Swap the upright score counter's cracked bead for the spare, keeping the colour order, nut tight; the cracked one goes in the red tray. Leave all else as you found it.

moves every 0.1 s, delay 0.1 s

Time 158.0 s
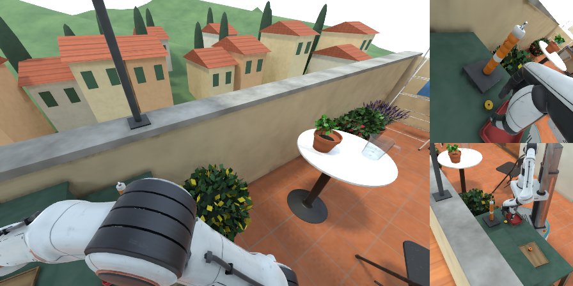C538 R408661312500600500564500577024t521535676i522598678m509562605r486557594l470556585e483551271

R500501505500519499500
R500501504500518499500
R499501503500516500500
R500500503500513500500
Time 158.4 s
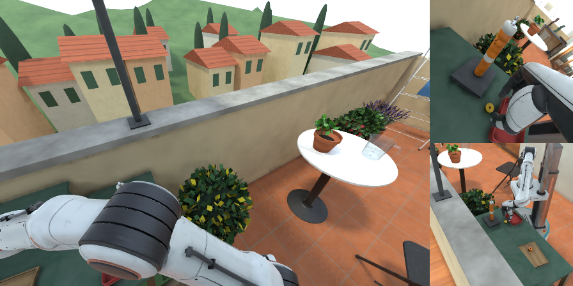C538 R408662313500600501583499556024t521535676i522598678m508562605r486557594l470556585e476557275

R501500502499507500500
hold
hold
R502501499506500504500
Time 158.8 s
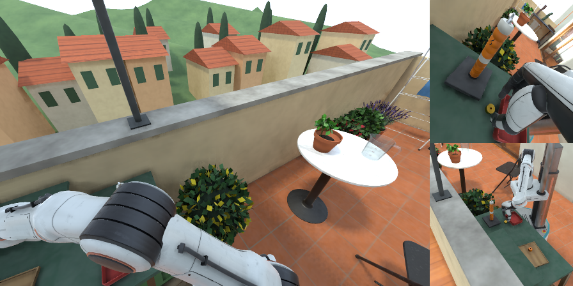C538 R407662314500600500589500545024t521535676i522598678m508562605r486557594l470556585e474560277

R503504497512500507500
R504505495515500507500
R504505496516500507500
R504506496516500508500
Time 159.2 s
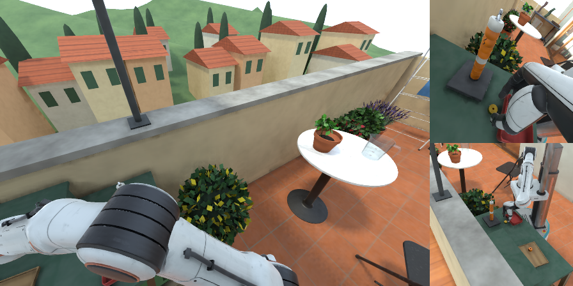C538 R408664314493599514590500545024t521535676i522598678m508562605r486557594l470556585e477557273

R504507497516499508500
R504507497516500508500
R503507497514500507500
R503511497510500505500
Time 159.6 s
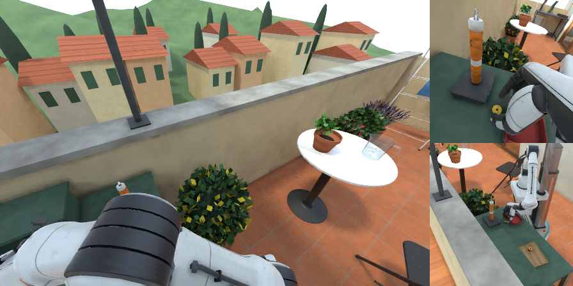C538 R408667314481591537589500545024t521535676i522598678m508562605r486557594l470556585e479554268

R502514499505500502500t500503500i499498500
R502514500502500501500t501508500i500493500
R501512500t500512500i500489500
R501507500t500511500i500488500
